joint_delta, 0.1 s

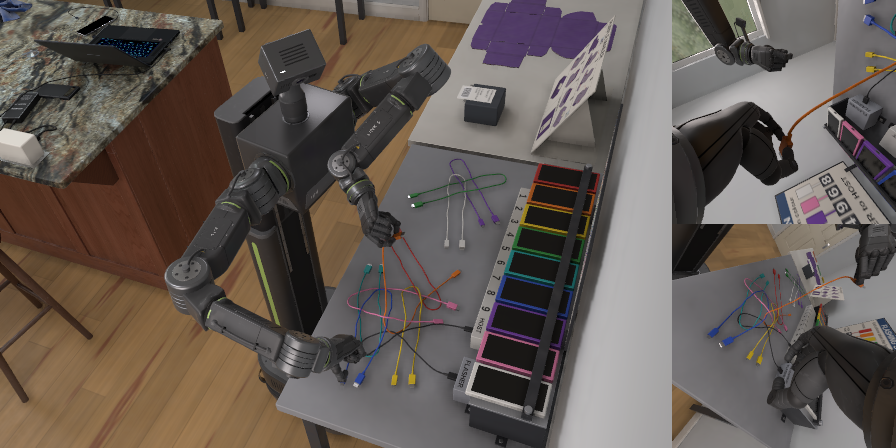R joints 112 78 -112 81 135 -80 -110, 479 -420 196, 34 7 -94, -21 98 0, 15, tips 14 20 90, 14 59 92, 5 36 63, -8 34 55, -18 33 50. L joints 127 -2 -103 118 43 -74 38, 435 -151 317, 89 21 -41, -22 97 1, 5, tips 15 -27 91, 15 -51 91, 6 -38 53, -8 -37 47, -18 -35 43. Torso joints 742. Base. Camera 984 -962 1370, -47 52 -71, 81 57 -11

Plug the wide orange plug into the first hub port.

R500500500500500500500499t500500500i500500500m500500499r500500500l501500500 L480488555444462515393495t503476483i505522483m500500500r500500500l500499499 B500500500
